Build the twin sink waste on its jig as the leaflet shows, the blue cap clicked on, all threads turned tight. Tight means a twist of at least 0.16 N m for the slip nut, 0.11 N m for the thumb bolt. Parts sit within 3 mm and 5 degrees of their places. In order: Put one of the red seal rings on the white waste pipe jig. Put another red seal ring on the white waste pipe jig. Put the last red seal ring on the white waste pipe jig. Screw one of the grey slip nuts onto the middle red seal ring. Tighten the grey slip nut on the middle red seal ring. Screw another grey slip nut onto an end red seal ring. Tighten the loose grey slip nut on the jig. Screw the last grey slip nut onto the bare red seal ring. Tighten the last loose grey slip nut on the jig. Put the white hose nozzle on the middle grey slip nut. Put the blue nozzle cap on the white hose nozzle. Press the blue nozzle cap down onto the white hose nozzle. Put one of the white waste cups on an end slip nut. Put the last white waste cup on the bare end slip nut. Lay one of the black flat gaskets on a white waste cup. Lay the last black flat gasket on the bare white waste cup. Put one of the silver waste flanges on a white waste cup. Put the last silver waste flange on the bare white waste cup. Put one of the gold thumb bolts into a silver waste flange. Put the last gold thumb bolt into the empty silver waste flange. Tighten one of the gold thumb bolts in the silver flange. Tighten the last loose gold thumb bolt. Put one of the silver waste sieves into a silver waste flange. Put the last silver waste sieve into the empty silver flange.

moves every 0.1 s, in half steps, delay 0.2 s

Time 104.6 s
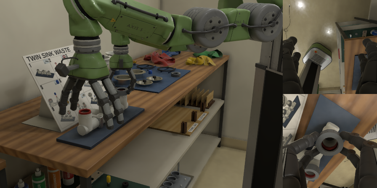C518 R481597566500600500600500507039t519472646i518527646m482527646r482472646e556548580 L471570429500600500418500557126t518574647i518426647m482426647r482574647e541522460

R503502501500574500500
R503502501500598500500
R503502501500608500500
R503502501500610500500
R503502501500610500500
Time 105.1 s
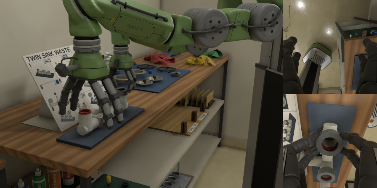C518 R481597566500600500585500448039t519472646i518527646m482527646r482472646e556551580 L471570429500600500418500557126t518574647i518426647m482426647r482574647e541522460

R503502501500610500500
R503502501500610500500
R503502501500610500500
R503502501500610500500
R503502501498610501500
